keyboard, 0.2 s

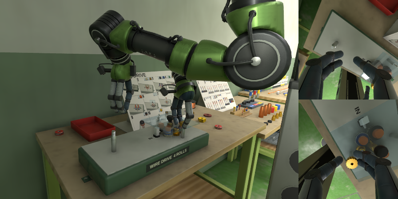R 122 235 625, 0 100 0, -33 0 95, 26, tips 0 -20 145, 12 20 146, -12 26 148. L -79 168 572, 0 100 0, 37 0 93, 22, tips 0 20 146, 12 -19 146, -12 -20 147. Base. Camera 360, 1 24 97, 100 -3 0

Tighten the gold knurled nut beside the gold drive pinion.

R> d19 w9 x2 middle 0 -1 -1 L> d1 x1
